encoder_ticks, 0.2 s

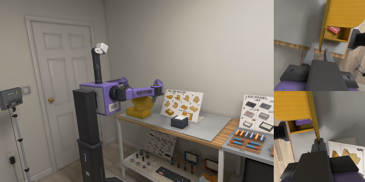R joints 88 40 92 74 -50 -91 -29, 617 -175 182, 6 34 -94, 100 -3 5, 6. L joints 84 37 101 71 -52 -98 -30, 625 166 190, 5 -35 -94, -100 3 -7, 36. Torso joints 804. Base. Camera -849 -1163 655, 75 63 -20, 63 -78 -6
3053,2504,3097,2895,1481,1009,1721,6,3005,2464,3194,2851,1458,936,1709,36,804,0,0,2048

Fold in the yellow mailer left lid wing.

3052,2503,3097,2894,1481,1009,1720,2,2997,2460,3188,2850,1448,952,1703,18,804,0,0,2048
